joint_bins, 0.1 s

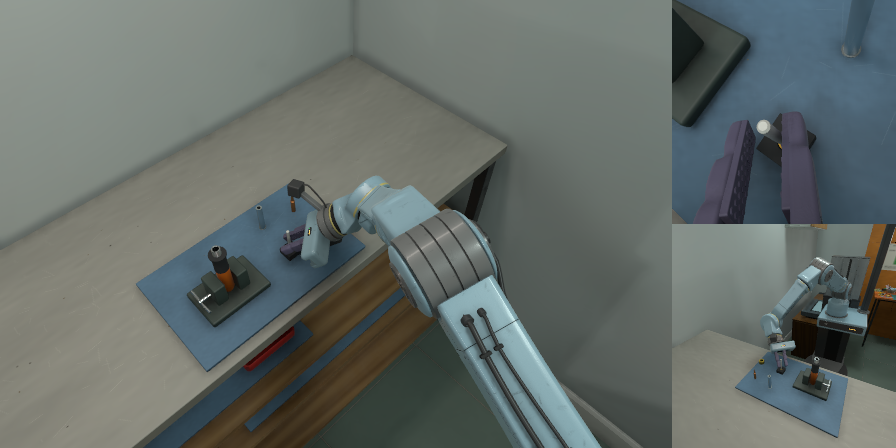R joints 11 60 -19 76 74 68 39, 763 -121 49, 62 53 -58, 65 -76 0, 19. Torso joints 523. Base. Camera 268 225 825, 46 -43 -78, -70 -71 -2

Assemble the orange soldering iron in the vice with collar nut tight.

128 128 128 128 128 128 128 0 128 128 128 128
